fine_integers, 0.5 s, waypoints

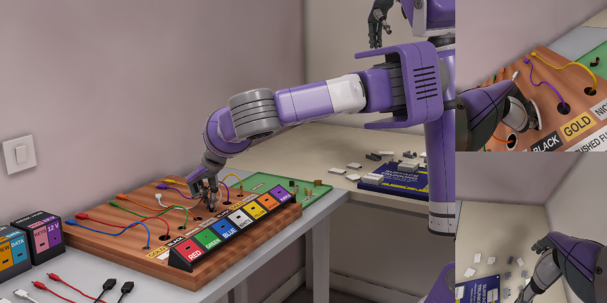R 562 -368 437, -44 18 -88, 83 -29 -47, 96, tips 15 -12 123, 21 106 124, 4 106 125, -13 107 122. L 469 414 58, -9 -10 -99, -94 -33 12, 0, tips 15 -38 124, 17 -51 126, 7 -44 66, -10 -42 59. Base. Camera -763 1141 645, 80 -52 -29, -55 -83 -5
56174,-36842,43698,-22108,-15529,3689,9600,1495,-1211,12304,2111,10566,12424,396,10633,12532,-1254,10670,12162,46866,41437,5759,24548,-17408,-264,0,1497,-3782,12437,1712,-5130,12551,665,-4434,6648,-1017,-4195,5865,0,0,0

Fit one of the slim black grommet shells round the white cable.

56169,-36828,43705,-22107,-15529,3688,9600,1492,-1200,12307,2113,10562,12425,393,10631,12533,-1256,10666,12164,46859,41252,5493,26152,-18374,794,16,1518,-4271,12305,1787,-4587,12369,666,-4435,6639,-1015,-4197,5857,16,8,-1
